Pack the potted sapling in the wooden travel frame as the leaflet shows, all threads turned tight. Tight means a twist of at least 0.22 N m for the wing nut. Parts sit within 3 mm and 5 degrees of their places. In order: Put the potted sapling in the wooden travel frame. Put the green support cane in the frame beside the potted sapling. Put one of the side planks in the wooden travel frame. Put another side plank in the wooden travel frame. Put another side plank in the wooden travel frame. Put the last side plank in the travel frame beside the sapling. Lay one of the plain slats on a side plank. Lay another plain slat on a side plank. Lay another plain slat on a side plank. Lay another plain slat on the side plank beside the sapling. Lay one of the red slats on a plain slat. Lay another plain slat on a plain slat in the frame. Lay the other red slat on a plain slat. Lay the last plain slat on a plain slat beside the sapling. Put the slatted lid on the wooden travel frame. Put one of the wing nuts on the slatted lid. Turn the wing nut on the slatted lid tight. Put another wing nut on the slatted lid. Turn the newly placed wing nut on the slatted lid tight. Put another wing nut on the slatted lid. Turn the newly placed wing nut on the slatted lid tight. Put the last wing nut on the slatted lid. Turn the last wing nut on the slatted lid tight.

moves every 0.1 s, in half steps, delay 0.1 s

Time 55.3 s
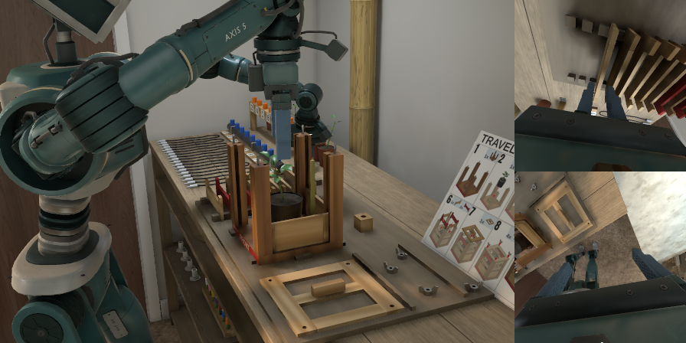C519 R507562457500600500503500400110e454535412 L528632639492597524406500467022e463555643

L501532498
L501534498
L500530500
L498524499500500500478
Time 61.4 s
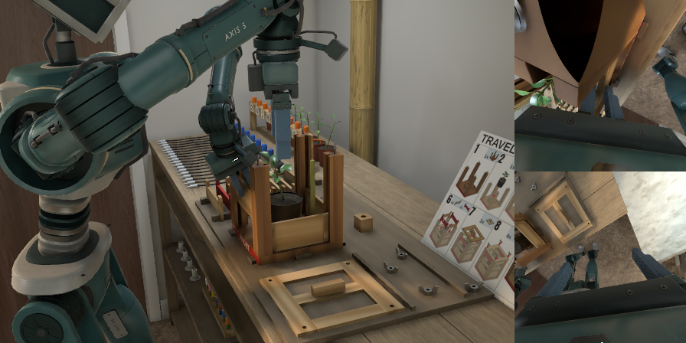C519 R507562457500600500503500400110e454535412 L489625563525590535412536470016e480532604

L498564499501500498508
L498552499
L500538500
L500528500
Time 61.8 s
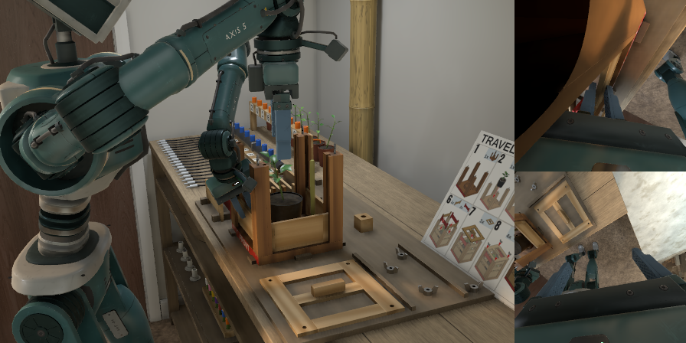C519 R507562457500600500503500400110e454535412 L489636563525590536412537470016e483540601

L500516500
hold
hold
hold
L497502501500500500510
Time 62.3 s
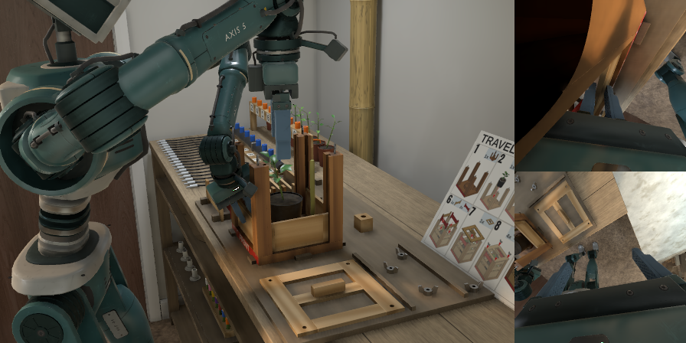C519 R507562457500600500503500400110e454535412 L489637562526590536412537470017e484541601

L497498501500500500509
hold
L503494499
L498480499
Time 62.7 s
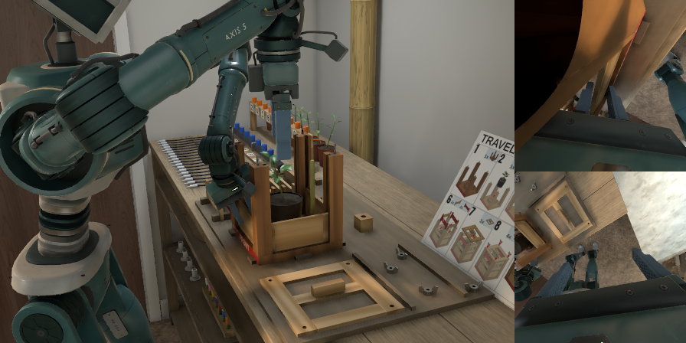C519 R507562457500600500503500400110e454535412 L489637563526590535412537470026e484541601

L495460497
L491432496e480450513
L492408498502500501496e471436519
L497392501e463432531
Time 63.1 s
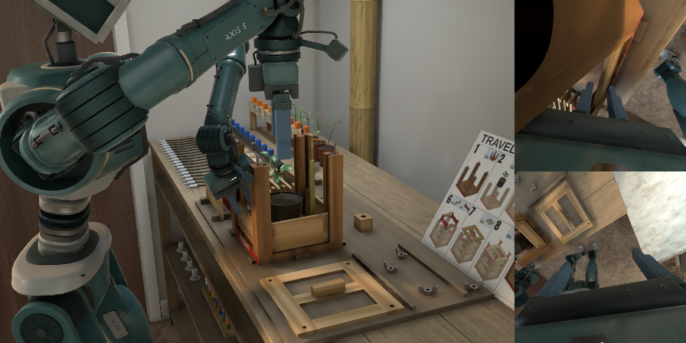C519 R507562457500600500503500400110e454535412 L488626562526590535412537470025e480532604

L503386508499500502500e454436540
L506384514
L511388523500498504500
L516404535499498506500
